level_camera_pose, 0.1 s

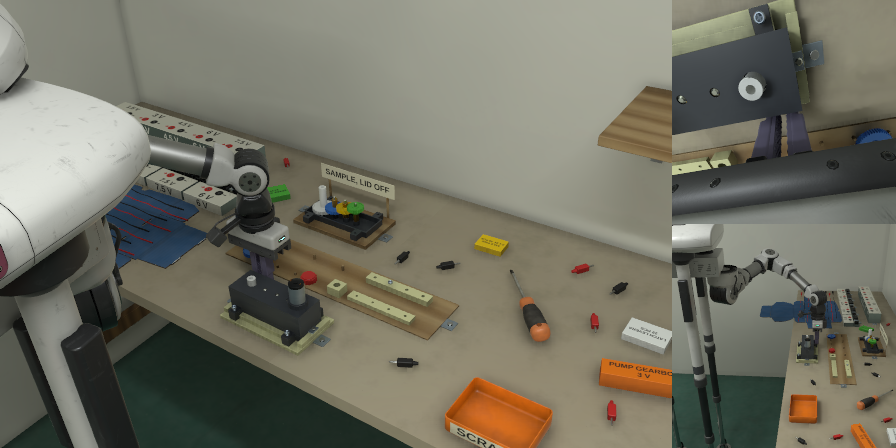R -185 850 1133, 1 100 -1, -80 1 59, 8. Camera 892, -3 55 84, 100 6 0
R454712533501600499420501559008

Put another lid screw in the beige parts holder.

R454709533500600499420501559006
